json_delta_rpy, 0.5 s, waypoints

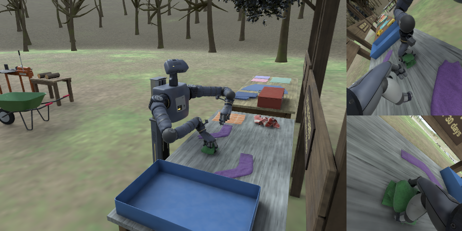R 436 -75 814, 2 0 -100, 100 -2 2, 68, tips 14 3 124, 24 85 126, 6 87 125, -10 40 66, -21 39 60. L 426 134 951, 0 -1 -100, -14 99 -1, 44, tips 15 -17 124, 24 -76 125, 6 -76 125, -10 -40 66, -22 -39 60. Base. Camera 1153 -1396 1616, -59 73 -34, 79 62 -2

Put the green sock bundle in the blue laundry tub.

{"right": {"position": {"x": 0.7, "y": -0.7, "z": -2.0}, "rotation": {"roll": -0.1, "pitch": -0.2, "yaw": -0.2}, "grip": 0.04, "thumb": {"thumb_x": 3.9, "thumb_y": 48.2, "thumb_z": -10.5}, "index": {"index_x": -2.2, "index_y": -22.8, "index_z": -3.1}, "middle": {"middle_x": -1.0, "middle_y": -23.0, "middle_z": -5.1}, "ring": {"ring_x": 0.0, "ring_y": 0.0, "ring_z": -3.0}, "little": {"little_x": 1.0, "little_y": 0.0, "little_z": -3.0}}, "left": {"position": {"x": 0.7, "y": 0.3, "z": 0.0}, "thumb": {"thumb_x": -0.1, "thumb_y": 0.0, "thumb_z": 0.0}, "index": {"index_x": 0.0, "index_y": -0.1, "index_z": 0.0}, "middle": {"middle_x": 0.0, "middle_y": -0.2, "middle_z": 0.0}, "ring": {"ring_x": 0.0, "ring_y": -0.8, "ring_z": 0.1}, "little": {"little_x": 0.3, "little_y": -0.3, "little_z": -0.8}}}
